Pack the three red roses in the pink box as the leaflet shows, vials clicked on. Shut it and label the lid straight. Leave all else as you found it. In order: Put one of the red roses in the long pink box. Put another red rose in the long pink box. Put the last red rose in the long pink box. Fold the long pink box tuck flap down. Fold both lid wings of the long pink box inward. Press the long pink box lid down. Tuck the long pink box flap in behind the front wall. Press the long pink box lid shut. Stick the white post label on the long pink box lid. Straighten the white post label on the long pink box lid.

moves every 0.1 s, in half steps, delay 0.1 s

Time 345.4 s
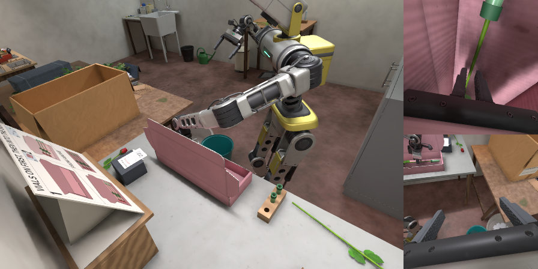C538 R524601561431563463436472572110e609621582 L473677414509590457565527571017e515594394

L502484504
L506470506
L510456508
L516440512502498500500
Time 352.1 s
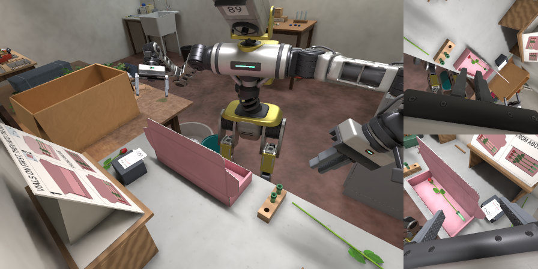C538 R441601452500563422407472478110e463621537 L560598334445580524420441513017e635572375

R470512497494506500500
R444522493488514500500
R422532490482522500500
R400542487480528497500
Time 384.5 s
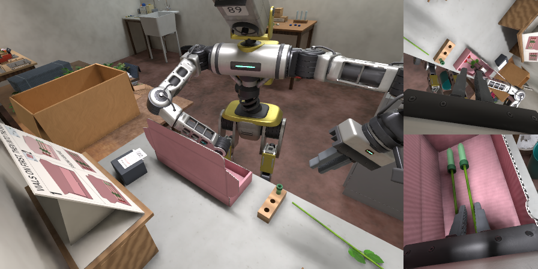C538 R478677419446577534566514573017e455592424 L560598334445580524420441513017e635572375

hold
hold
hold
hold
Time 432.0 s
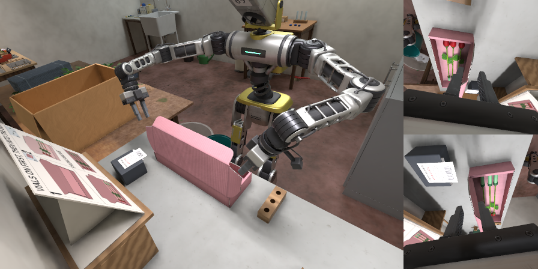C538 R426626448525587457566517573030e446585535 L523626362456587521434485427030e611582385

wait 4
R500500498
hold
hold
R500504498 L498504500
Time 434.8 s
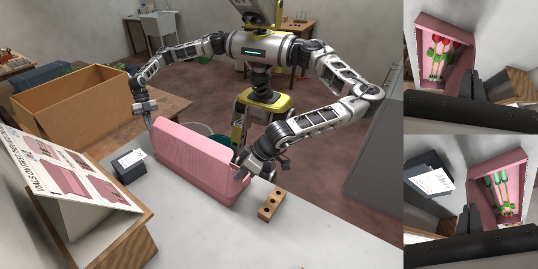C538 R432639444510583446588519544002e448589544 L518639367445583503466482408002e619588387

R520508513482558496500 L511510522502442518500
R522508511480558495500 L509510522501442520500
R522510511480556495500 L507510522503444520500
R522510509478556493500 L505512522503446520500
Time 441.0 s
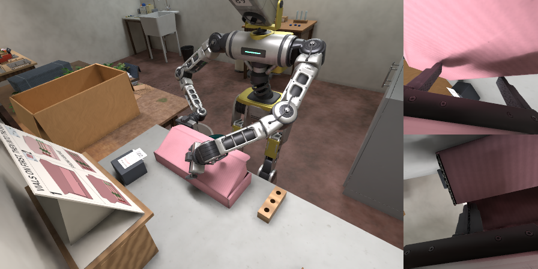C538 R450658454433501426574498433002e466622555 L474660407457575551485549414110e564609405

hold
hold
hold
R498502500
hold
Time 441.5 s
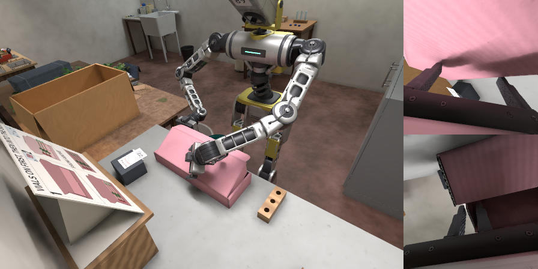C538 R450658454433502426574498433022e466622555 L474661407457575551485550414110e564609405

hold
hold
hold
R506500506
R512500514
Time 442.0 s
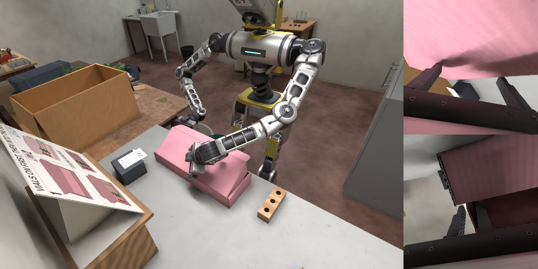C538 R450658454433502426574498433022e466622555 L474661407457575551485550414110e564609405

R521502529
R527504541
R523502555
R514498564498504500500
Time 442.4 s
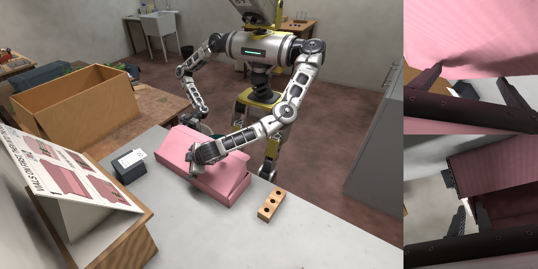C538 R455659462433502426574498433022e467620561 L474661407457575551485550414110e564609405

R508484562490510496500
R509468554482518490500
R519448533472528483500
R534432511465536477500e521540481
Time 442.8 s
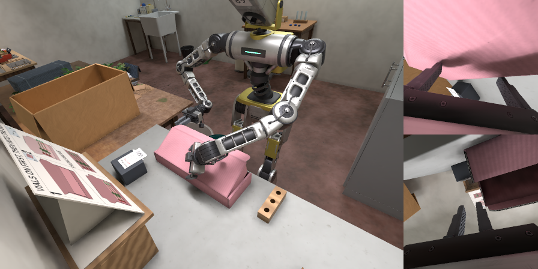C538 R457653475426500433566487426022e469618566 L474661407457575551485550414110e564609405

R546424485461536471500
R555424461457530467512
R562430440459520463500
R568440422461512461500e583592398
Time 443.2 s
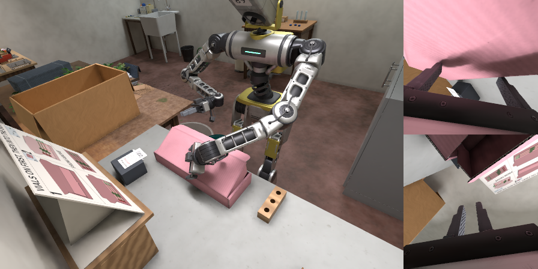C538 R468637470412502453540450423034e478635552 L474661407457575551485550414110e564609405

R568458408467506455500e611586393
R567476402473500449500e615564389
R565492402477496445500e597536386
R563508402482496439500e585516394
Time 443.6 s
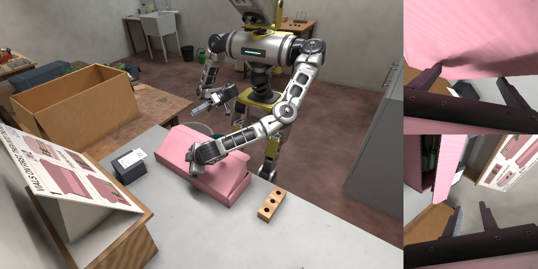C538 R483629449415525454513424436034e502649528 L474661407457575551485550414110e564609405

R560522410484496434500e562500406
R558532419488498432500e528488419
R550538435492500438500e506486436
R539536449493500446500e501488458
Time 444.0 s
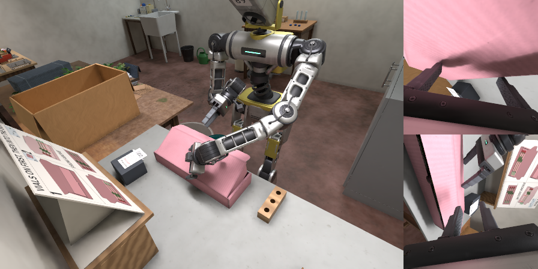C538 R496634431436557449473421445034e511648509 L474661407457575551485550414110e564609405

R527528467495500460500e503494478
R516516482497500476500e498496490
R508508492498500488500e494498498
hold
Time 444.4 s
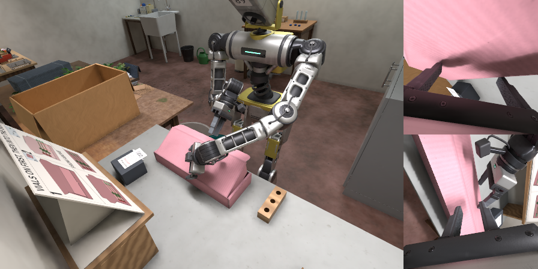C538 R502639424453571447453429447034e511647506 L474661407457575551485550414110e564609405

hold
hold
R498506500
R498512500 L502506502
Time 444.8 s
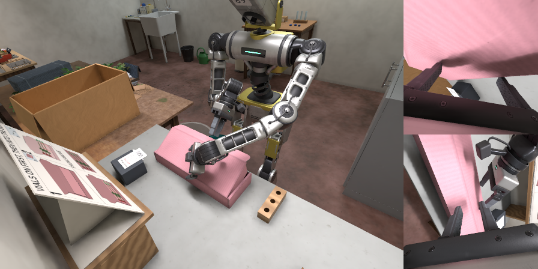C538 R502640424453571447453430447034e511647506 L474661407457575551485550414110e564609405

R496520500 L504506502
R496526498
R494530496 L504508502
R492530494 L504508502
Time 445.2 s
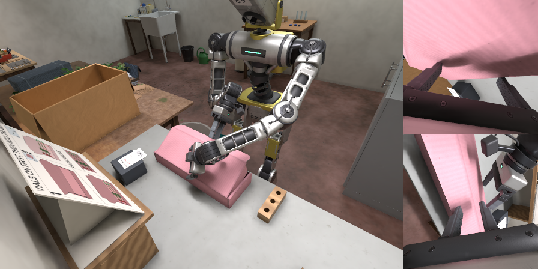C538 R501645424453571447453430447034e511648509 L474661407457574551485550415110e564609405

R492528492 L504508502
R490522490
R486518486
R484516484e488498498
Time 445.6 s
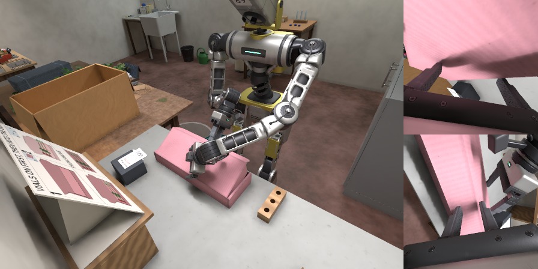C538 R499650422454572448452430447035e510648511 L474661407456575550485549414110e564609405

R484512482e486498496
R482512482
R482514482
R482516484
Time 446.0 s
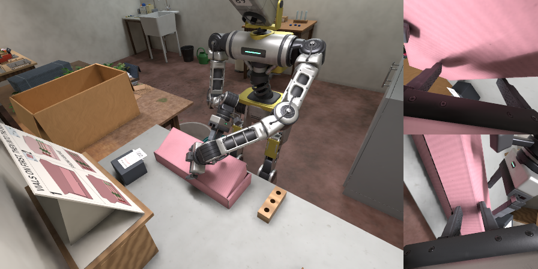C538 R497653419454572448452430446035e509648510 L474661407456575550485548414110e565609405

R484518486 L506510504
R484522488 L506514504
R490526492 L506518504
R494526498 L506524504
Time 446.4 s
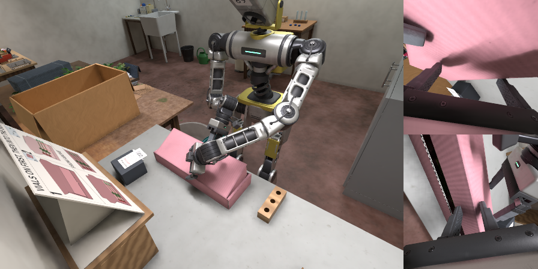C538 R496656418454572448452430447036e509648511 L474662407456575549484547413110e565610405

R498526502 L506524506
R500524504 L506520506
R500518502500500502497 L506516508
R498512502 L504514508504500494500
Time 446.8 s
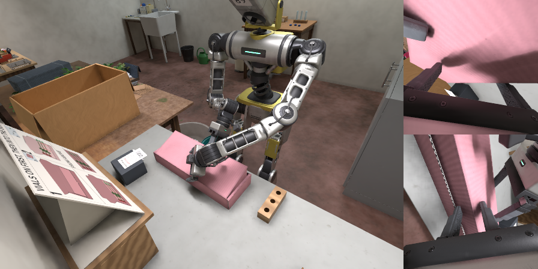C538 R497660419453571447453430447036e509649513 L474664406456575549484547413110e564610406

hold
hold
L506506506
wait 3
R500498502
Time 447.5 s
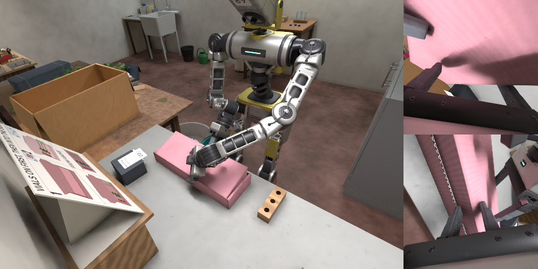C538 R497661419453571447453429447036e509649514 L474665406456575549485547413110e564610406

R502492506
R508488510e496500502
R512488512500500500512
R512502512
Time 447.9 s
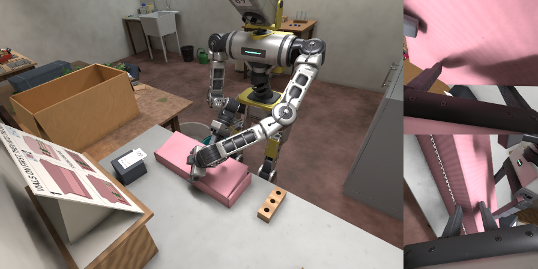C538 R499659422453571447453430447046e509649514 L474666407457575550485549414110e564611407

R510520512
R508532508
R506538504
R506544504
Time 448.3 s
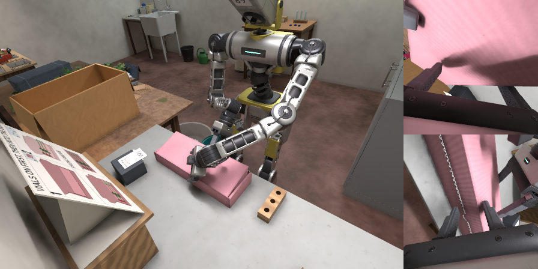C538 R501665423453570447453429447047e511650518 L475666407458575550485549414110e563611407

R504540504
R502532502
R502522502e494500504
R502512502
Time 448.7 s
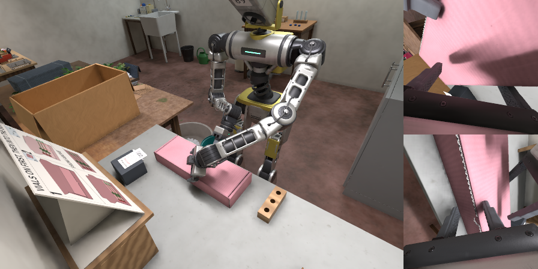C538 R501670424453570447453429447047e511650521 L475666407458575550485549414110e563611407

hold
hold
R502498500 L500494500
R500488502 L498486500
R498468502 L496472498
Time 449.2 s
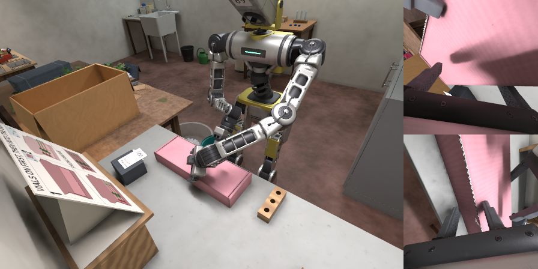C538 R501670424453571447453429447046e510650520 L474665407458575550485549414110e564610406

R492450504 L496460494
R474436511498502500500 L498450492498500502500
R451430521e468494497 L500448490494502504500e515478476
R423434528e448490505 L506456484488504510500
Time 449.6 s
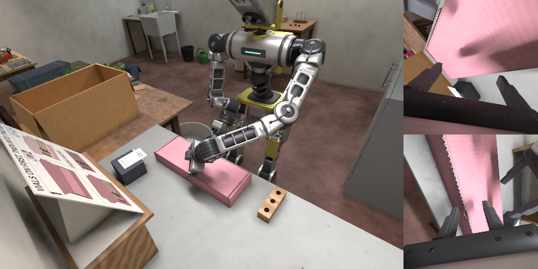C538 R497658426453571447452429448046e507650519 L474655406457576549485548413110e566606403

R399440531498502502507e442488512 L517468476478506517460
R381452529496502502500e437486522 L535488469467508525460
R371466525496502502500e437482528 L547504465461508529460
R367482521496504504500e441480532 L551512469463504527460
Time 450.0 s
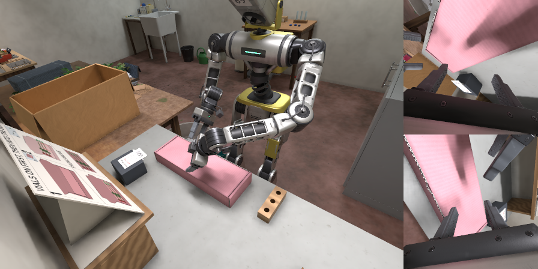C538 R473646432452569446453428450053e493646523 L480650400448577535475526407070e582608395

R365500518494506506500e449480535 L547516477469502521460
R366512514492508510500e457482535 L534514485480502515464
R370520513492510512500e467484531 L520510491488502510500
R384524513492510512500e477488523
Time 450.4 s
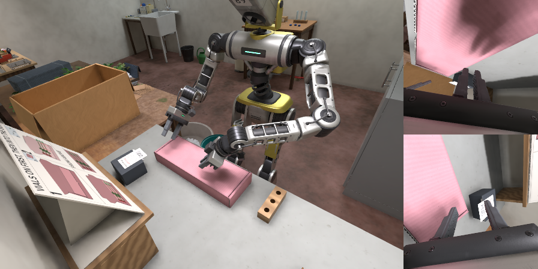C538 R440647436444563445455422457053e483642530 L489653395436574520471501404000e596610393

R402524513492510510500e486492518 L502502498498500500500
R430520510494508508500 L500500500
R458514505496504506500
R482510502498502504500
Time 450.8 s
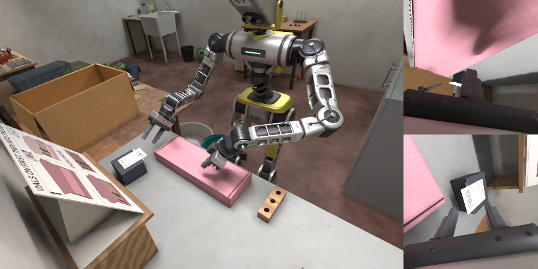C538 R424651438438557446457418463053e481641533 L489653395436575519471500404000e596610393

hold
R502502500
hold
hold
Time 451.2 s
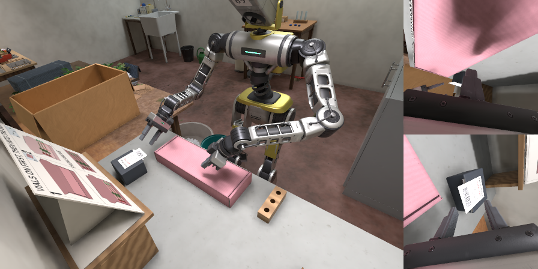C538 R423651438437556446458417463053e481641533 L489653395436575519471500404000e596610393

hold
R498502496
R492506494
R486512488
R480518483
R477520479
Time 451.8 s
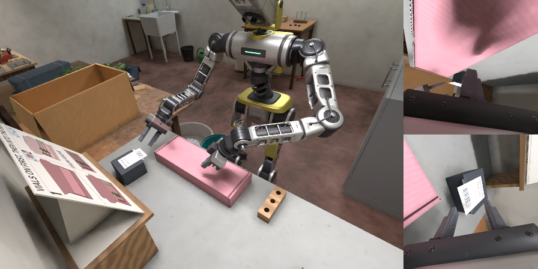C538 R420654436438556446457417463053e481641530 L489653395436575519471500404000e596610393

R477522479
R478518483
R484514486
R490510490
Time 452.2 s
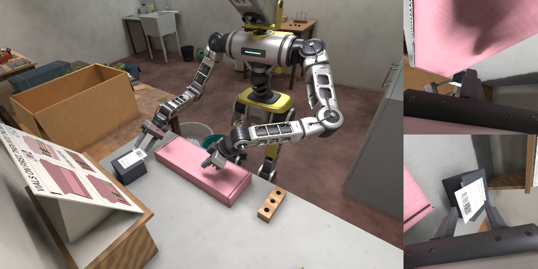C538 R415658432437556446457417463053e480640525 L489653395436575519471500404000e596610393

R494506496
hold
hold
R500500500500500500460
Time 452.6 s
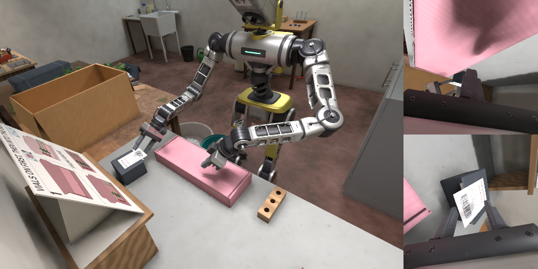C538 R414659431437556446458417463053e480640525 L489653395436575519471500404000e596610393

R500500500500500500460
R500500500500500500460
R490496496498500502484
R496504496
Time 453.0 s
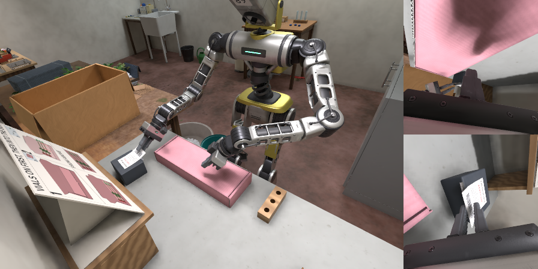C538 R414659431438556446458417463000e480640525 L489653395436575519471500404000e596610393

hold
hold
hold
R502496500
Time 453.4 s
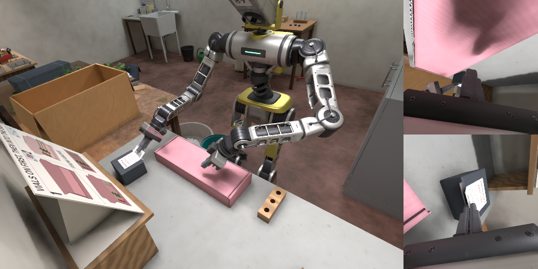C538 R414659431437556446458417464000e480640525 L489653395436575519471500404000e596610393

R502490500
R502482502e490494504
R504474502e488492506
R504464502
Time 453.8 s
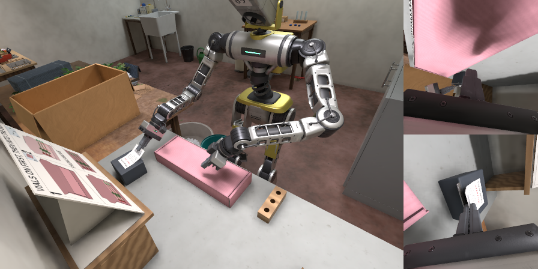C538 R414655431437556446458417464000e478639525 L489653395436575519471500404000e596610393

R504458502
R508452504
R516452502500500502500
R536456499498500504500
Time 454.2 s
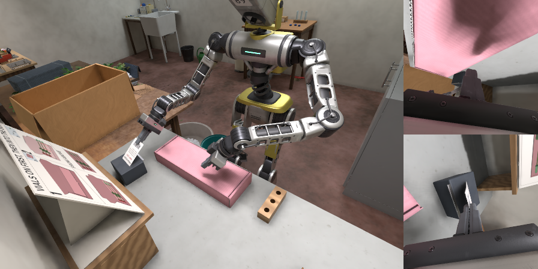C538 R417645432437555445458417464000e477638525 L489653395436575519471500404000e596610393

R558462494498500506500e514510500
R582476486496498510500e530520501
R601488481494498512500e548528499
R611498479492498512500e558532500
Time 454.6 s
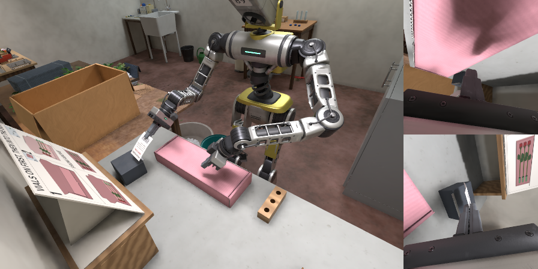C538 R434639429434549443464413466000e484642525 L489653395436575519471500404000e596610393

R615504479490496514500e564532504
R617512479490494514500e568530506
R617516477488492512500e570526506
R617520475488492510500e570522508
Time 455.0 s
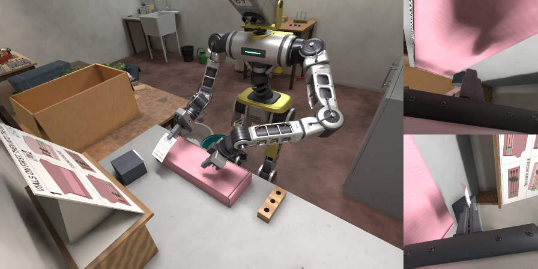C538 R460641425433537436474407473000e498648526 L489653395436575519471500404000e596610393

R615522475488492510500e566516508
R601522479490492508500e556510507
R582522484492492506500e546506507
R558516488494494504500e528504505
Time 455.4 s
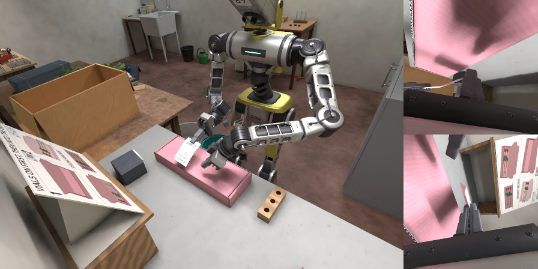C538 R485646420435527429482404479000e511651528 L489653395436575519471500404000e596610393

R536510491496496502500e504502500
R516506496e492500500
hold
R498500500
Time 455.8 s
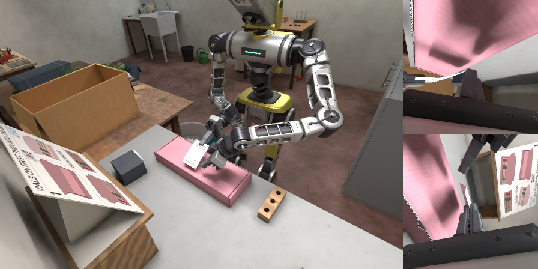C538 R488647419436526428483403481000e512651528 L489653395436575519471500404000e596610393

hold
hold
hold
R500504500
R500510502
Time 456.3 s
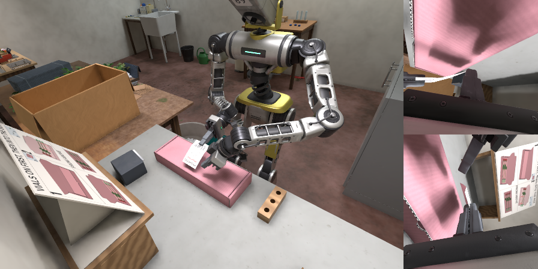C538 R488648419436526428483403480000e512651528 L489653395436575519471500404000e596610393

R502520502 L496502504
R502528502 L490504510
R502530504500498500500 L482506518
R504532504 L473510525
